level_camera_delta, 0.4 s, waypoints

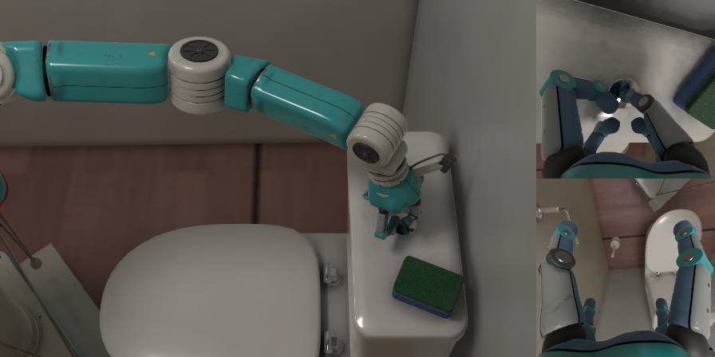R -452 866 288, 0 100 0, 78 0 62, 126, tips 0 -73 123, 72 0 123, 0 72 123, -72 0 123. L 151 1110 588, 25 96 -14, 78 -28 -55, 5, tips 0 0 123, 19 0 91, 0 -19 91, -19 0 91. Camera 1125, -5 85 52, 100 6 0

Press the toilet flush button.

R501500500 L499520500501500501501t500500500i500500501m500500500r500500500
